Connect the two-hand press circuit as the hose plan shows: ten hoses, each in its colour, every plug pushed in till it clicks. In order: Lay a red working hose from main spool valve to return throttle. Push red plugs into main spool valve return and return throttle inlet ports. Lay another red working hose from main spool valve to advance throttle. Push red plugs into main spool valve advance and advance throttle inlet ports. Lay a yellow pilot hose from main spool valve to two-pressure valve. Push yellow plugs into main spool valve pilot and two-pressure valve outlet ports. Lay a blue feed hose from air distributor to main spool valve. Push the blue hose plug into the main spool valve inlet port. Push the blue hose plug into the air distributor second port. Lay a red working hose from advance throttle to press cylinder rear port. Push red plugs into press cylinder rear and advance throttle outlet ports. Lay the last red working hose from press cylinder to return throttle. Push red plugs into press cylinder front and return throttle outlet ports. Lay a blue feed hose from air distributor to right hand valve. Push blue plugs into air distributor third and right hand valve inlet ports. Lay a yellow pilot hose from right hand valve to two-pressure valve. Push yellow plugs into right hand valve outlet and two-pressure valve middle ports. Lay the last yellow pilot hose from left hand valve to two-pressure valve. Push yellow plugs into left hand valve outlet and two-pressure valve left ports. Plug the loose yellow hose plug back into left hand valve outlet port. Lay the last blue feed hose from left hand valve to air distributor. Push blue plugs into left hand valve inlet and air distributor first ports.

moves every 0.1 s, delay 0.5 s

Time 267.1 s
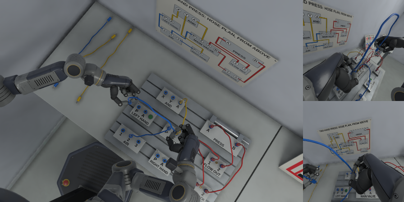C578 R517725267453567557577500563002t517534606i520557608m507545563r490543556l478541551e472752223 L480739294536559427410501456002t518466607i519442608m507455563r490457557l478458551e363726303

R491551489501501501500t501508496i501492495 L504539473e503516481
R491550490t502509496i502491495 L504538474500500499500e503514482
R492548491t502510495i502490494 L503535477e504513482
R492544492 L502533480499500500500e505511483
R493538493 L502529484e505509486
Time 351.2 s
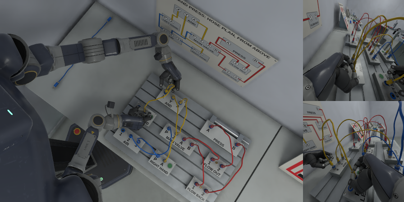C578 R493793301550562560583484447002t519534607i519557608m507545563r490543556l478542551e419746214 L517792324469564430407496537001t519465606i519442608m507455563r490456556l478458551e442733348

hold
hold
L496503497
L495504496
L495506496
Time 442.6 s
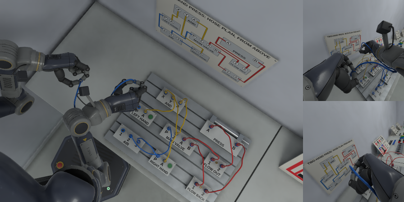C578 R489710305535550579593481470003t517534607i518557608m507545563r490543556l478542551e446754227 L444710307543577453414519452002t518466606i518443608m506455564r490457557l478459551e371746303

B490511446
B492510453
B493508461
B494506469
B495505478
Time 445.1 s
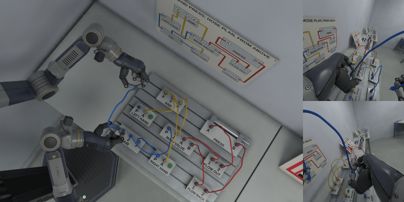C578 R469741276562556555572487431002t518534606i520557608m507545563r490543556l478542551e424754199 L488732312510568428401507493002t518466606i519443608m506455563r490457556l478458551e397735315

R500540500499501503500t502510495i502491495 L491546484497501502500
R500538500499501503500t502511495i502490494 L491546484496501503500t500494497i500506497
R500534501500501503500 L492543486496500503500t500496498i499504498
R500531500500501503500 L493539488497500502500
R500526499 L494533490497501502500t501495498i501504498
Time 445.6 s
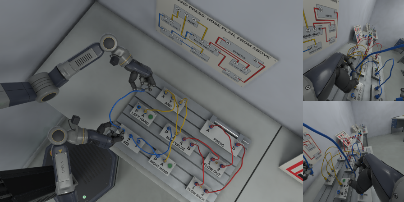C578 R468764278560559554571491430002t517534607i518557608m507545562r490543556l478542550e425754195 L490758311507563423400503494002t518466606i519443607m506455563r490457556l478458551e395739311

R500521499t501509495i502491495 L495527493497501502500t501494497i501505497
R500517499t500508496i501492496 L498521496498500501500t501493497i501506497
R499513499500499499500t500505497i500495497 L499516497499500501500i501505497
R499507499l500500501 L499508499t500496498i500503499
Rm500500501
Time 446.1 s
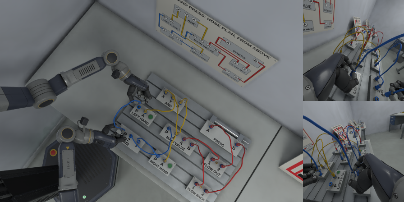C578 R468783278559562552570494429002t518534607i519557608m507545562r490543556l478542550e424754194 L486781304502558418400497496002t518466606i518443607m506455563r490457556l478458551e393741307

Lm500500501
Li501504498
hold
hold
hold
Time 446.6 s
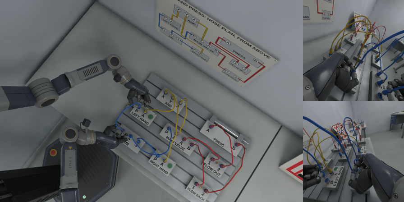C578 R468789278559561552570493429003t518534607i518557608m507545563r490543556l478542551e424754194 L486788303501556417400496496002t518466606i518443608m506455563r490457556l478458551e395740308

hold
L500499498
hold
L499499499
hold
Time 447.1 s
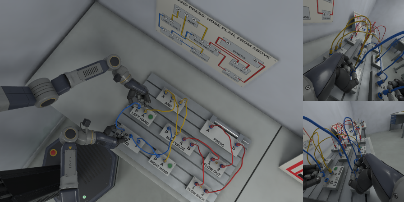C578 R468789278559562552570493429003t518534607i518557608m507545563r490543556l478542551e424754194 L486788303501556417400496496002t518466606i519443608m506455564r490457556l478458551e395740308

hold
R498501501 L499503500
R497502502 L498507500
R497504501 L499508500
R498506500 L499507500501500500500
R499504500499500502500 L499503501505500500500
R500501499497500504500 L498500501509500500500
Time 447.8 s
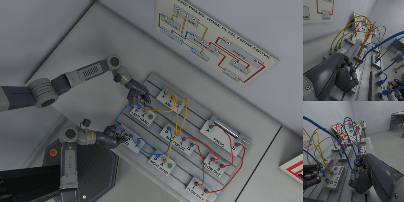C578 R468789278559562552570493429003t518534607i518557608m507545563r490543556l478542551e424754195 L486789302501556417400496496002t518466606i519443608m506455564r490457556l478458551e396740308

R500501499496500504500 L497500501510500500500
R500501499496500504500 L497500501510499500500
Rt500506497i501494497l501500500 L497500501506500500500t500494498
Rt500507497i501493497 Lt500495498
Rt501508496i502492496 L499500499500500500500
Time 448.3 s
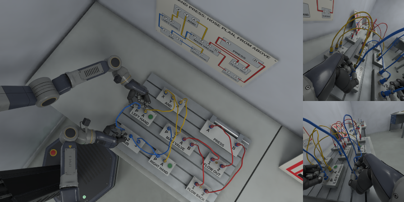C578 R467792278558563552570493429003t518534607i518557608m507545563r490543556l478542551e424754196 L486792303501560420400496496002t518466606i519443607m506455564r490457556l478458551e395741307

Rt501509496 Lt501495497i501506497m500500499
Rt501510495i502491495m500500499 Lt501494497
Rt500509496 Lt501493496i501507496
Ri501492496 Lt501492496i501508496
Lt501491495i501509495
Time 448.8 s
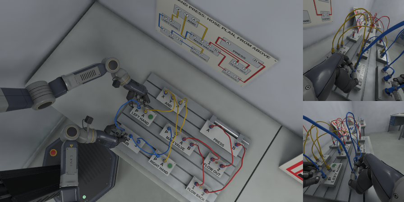C578 R467792278555568549571494430003t518534606i518557608m507545563r490543556l478542551e424754196 L485792304501568427400496495002t518466606i519442608m506455564r490457556l478458551e392743306

Rt500510495i501491495
Rt500513493i501488493m500500501 Lt501488494i502511494
R500501499t502521488i503482487r500499501 L498501500t502481489i504518489m500500501r500500501l501501500
R500503499t503525484i504478483 L498503500t503476484i505522484
R500504499t503526483 L498505500r499500500
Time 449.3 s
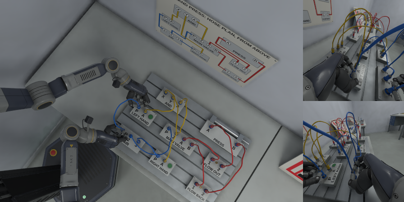C578 R467792278555568549571494430003t519534607i520557608m507545562r490543556l478542551e424754196 L485792304501568427400496495002t518466606i518442607m506455563r490457556l478458551e392743306

R500505499r500500499 L498506500t503475484
R500506499 Lm500500499l500499500
Rt502526482m500500499 L498504499r500500499
hold
R499503500
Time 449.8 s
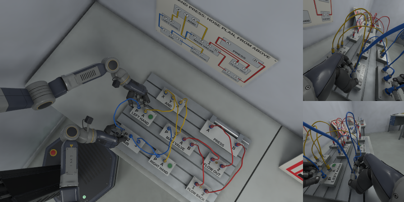C578 R467792278555568549571494430002t519534607i519557608m507545563r490543557l478542551e424754196 L485793304501568427400497495002t518466606i519442607m506455563r490457557l479459551e392742306

hold
hold
hold
hold
R500502500t501514492i503487493 L499502499t501487493i502513493
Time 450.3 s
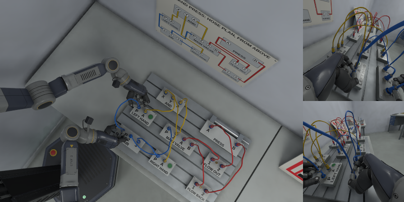C578 R467793278555568549571494430002t519534607i518557608m507545562r490543556l478542551e424754196 L485794304501568427400497495001t519465607i519442608m506455563r490457556l478458551e392742306

R500501500t500499500i500499500 L499500499t501500500i500501500
R499499500t500498500i500501500 L499498499t500502500i500499500
R499498500t500497500i500503500 L499496499t500503501i498497500
Rt500496501i500504500 L499496499t500504500i499496499
R499498499t499496500i499507500m500499503r500499502l500499501 Lt500504500i499496500
Rt499499499i499505500m500499506r500497503l500500503 Lt499502499m500501503r500501502l500501502
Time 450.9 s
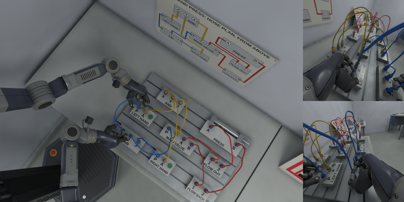C578 R467793278555568549571493430003t520534607i518557608m507545562r490543556l478542551e424754196 L485794304501568427400496495001t519465607i521442608m506455563r490457556l478458551e392742306

Rr500498506l500499503 Li499498500m500501506r500503504
Rt499501499m500500506r500499504l501498506 Lr500502506l501502505
Rm500500506r500500503 Lt499500500m500500506r500501503l500501503
R500498500t499505500i501495500m500499506r500500505l501499505 L500497499t499496500i500504500m500500507r500500506l501502506
R500489501501500501500 L500488498500500499500t499495500
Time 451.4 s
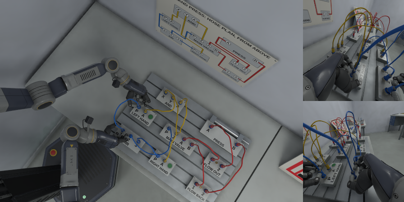C578 R467792278555568549571493430011t519528607i518564608m507544565r490541558l478541552e424754196 L484793304501568427400496495009t519470607i519437608m506455563r490457556l478458551e392743306

R500481501503500503500i501495500 L500481496500500498500i501505500m500500503
R500486500503500503500t500502500i500495500 L500486497500500497500t500497500i500505500
R500495499503500503500i500495500 Li500505500
Rt500502500i500495500 L499499499500500499500i500505500
R500500500t500503500i501494500 L500500500t500498500i500505500
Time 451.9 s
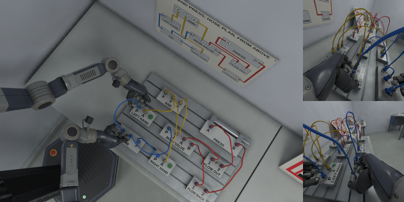C578 R468791278554568549571494430004t518533606i518561608m507543574r490540565l479539559e424754196 L485791304501568427400497495004t517467607i518439608m506456574r490460565l479461559e391743306

R499502500t500503500i501496499 L499502500t500497500i501505500
R499504500t500503500i501495499 L499504499t500497500i501505499
R499506499t500503499i501495498 L499507499t500496500i501505499
R500508499t500501500i500499500 L499508499t500498500i500501500
R501511498t500504498i500496498m500501499r500500499l500500499 L499511499t500497498i500504498m500500499l500500499
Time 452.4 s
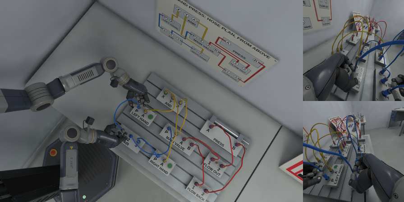C578 R468787279551569552571500430000t518536607i519554609m507543575r490540566l479539560e424754195 L485787304503568427400500495000t517464607i519446608m506456574r490460566l479461560e390744305

R501514498t500507497i501493496m500500497r500500497l500500497 L499513500t500493495i501507495m500500497r500500497l500500498
R502515499t500510495i502491494 L498515499t501490495i502510494l501500497
R502515499i502491495m500500497r500500497l501500497 L498515498m500500497r500500497
R502515500m500500497r500500497l501501497 L497515496m500500497r500500497l501499497
R502512501m500500497r500500497 L496516496m500500497
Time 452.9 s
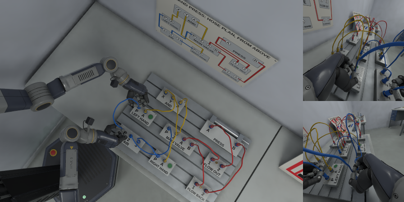C578 R468789279552568552571500430000t519537606i519552608m507543574r490540566l479539560e424754195 L485789304504568427400501495000t518463606i519448608m506456574r490460566l479461559e391743305

Rm500500497r500500497l500500498 L497516497m500500497r500500497l500499498
R501512497m500500497r500500497l500500498 L500511500m500500497r500499497l500500498
R501512495m500500497l500500498 L501511502m500500497l500500498
R501510495m500500497r500501498l500501498 L501510503m500500497r500499497l500499498
R500504497m500500497l500501498 L499503502m500500497l500499498
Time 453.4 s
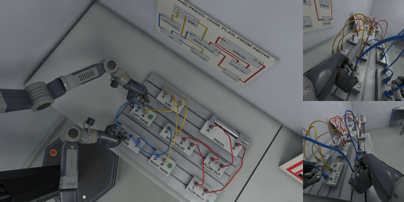C578 R468791279552567553571501429000t519537604i519552606m507543570r490540561l479540555e424754195 L485791303505568427400501495000t519463605i519449606m507456569r490460561l479461555e391743305

R500497500r499501499 L498497500r500499498
R500497501m500501498r499501499l500501499 L498497498m500499498l500499499
R500500500 Lr500499499
Rr500501499 Lr500499499
Rr500502499
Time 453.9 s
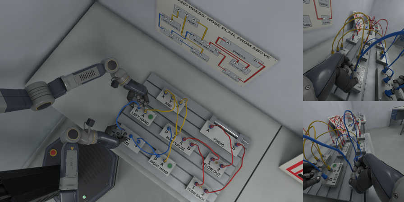C578 R468790278551568553571501430000t519537605i519551606m507544565r491541558l479541552e424754194 L486790304504569427400501495000t519463605i519449607m507456565r490459557l478459552e392743306

hold
hold
hold
Ri502491495
Rt500504498i501498497m500500502r500499502l500499501 Lt500496497i501502497m500500502r500501502l500501501
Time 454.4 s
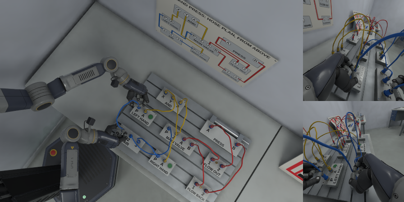C578 R468789278551568552571500430000t518537606i519552608m507545563r490542556l478542551e424754194 L485789304504568427400500495000t518463606i519449608m507455563r490457556l478459551e391744305

Rt499492500i499511500m500500504r500500504l501498505 Lt499507500i499489500m500501504r500502506l500501503
Rt498487501i497520500m499499510r500498507 Lt498515500i497480500m500501509l501503506
Rt498486501i497520501l501498507 Lt498517501i497479500m499500507l501502507
Rt499489502i498512500m500500507r500499503l500499504 Lt499511501i498488500m499500506r500500502l501501505
Rt500495500r500500502l500500502 Lt500504500m500500504r500500502
Rm500500501r500500502l500500501 Lr500500502
Lr500500502
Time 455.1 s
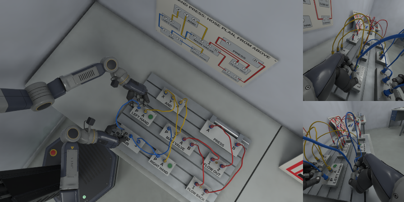C578 R468790278551569552571500430006t518531606i518561607m507544568r490542560l479540555e424754194 L485790304503568427400500495006t517468606i518439608m507456567r490459561l478460554e391744305

Ri500499500 Lr500500502
R498499498r500499501 L499499501
R493497493 L499493506
R486492487 L498486513r500500501
R483482483 L498481522
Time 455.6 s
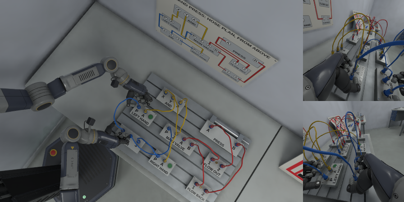C578 R468790278551568552571500430022t517521606i516573607m506544574r490541565l479539559e424754194 L485790304503568427400500495022t517479606i516427608m506456574r490459564l479461559e391744305

R484472482 L498478529
R492464479 L497477537
R501459476e506496483 L497476542
R507461469 L497474541
R509465463 L496470537
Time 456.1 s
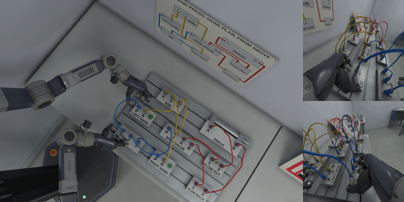C578 R463785273551568552571500430022t517521606i517572607m506544574r490540566l479539559e425753190 L485784310504568427400500495022t517479606i516427608m506456574r490459566l479461559e391742308

R510470462 L493466528
R510474464 L492464518e498491515
R508478468 L492466508
R507482474 L493470502
R506486480e494490482 L495477500
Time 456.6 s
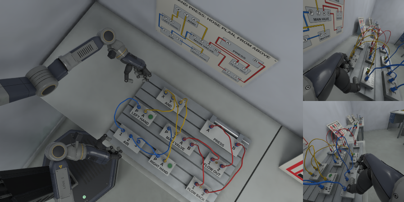C578 R464765258551569552571501430022t517521606i517572607m506544574r490540566l479539559e428750177 L484770332504568427400500495022t517479606i516427608m506456574r490459566l479461559e397732320

R504490485e492492487 L496483499
R501494492e497496494 L497490499
Re500499499 L498497499
hold
hold
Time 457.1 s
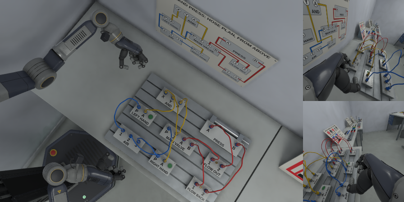C578 R468753242551569552571500430022t517521606i517572607m506544574r490540566l479539559e428744162 L480753337504569427400500495022t517479606i516427608m506456574r490459566l479461559e395731324

hold
hold
hold
hold
hold
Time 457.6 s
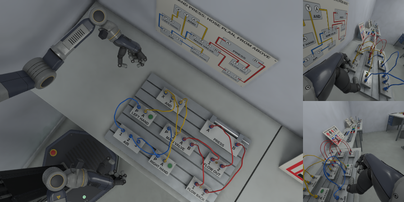C578 R469752241551568552571500430022t517521606i517572607m506544574r490540566l479539559e428742160 L479751337504568427400500495022t517479606i516427608m506456574r490459566l479461559e395731324

hold
hold
hold
hold
hold
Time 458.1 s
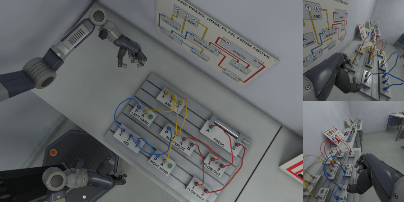C578 R469752240551568552571500430022t517521606i517572607m506544574r490540566l479539559e428742161 L479751337503568427400500495022t517479606i516427608m506456574r490459566l479461559e395731324

hold
hold
hold
hold
hold
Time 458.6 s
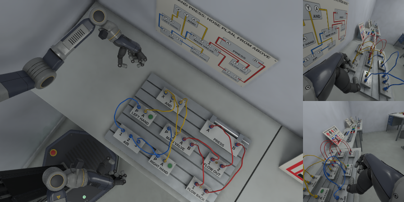C578 R469752241551568552571500430022t517521606i517572607m506544574r490540566l479539559e428742161 L479751337503568427400500495022t517479606i516427608m506456574r490459566l479461559e395731324

done
